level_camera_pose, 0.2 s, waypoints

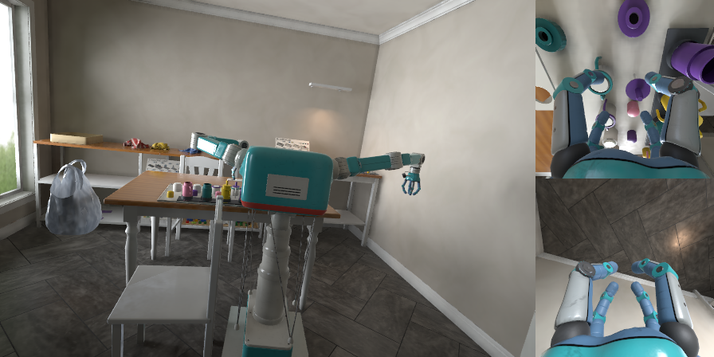R 921 317 1715, -1 100 -1, 31 1 95, 31, tips 0 -22 123, 22 0 123, 0 22 123, -22 0 123. L -147 368 1837, 0 100 1, 80 0 -60, 74, tips 0 44 123, 44 0 123, 0 -44 123, -44 0 123. Base. Camera 509, 2 19 98, 99 -12 0
R730579679499600499531501595031t500500500i500500500m500500500r500500500 L463592709500600501580500440074t500500500i500500500m500500500r500500500 B500500500

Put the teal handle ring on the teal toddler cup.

Rm500499500r501500500 L459595719500600500583500444074
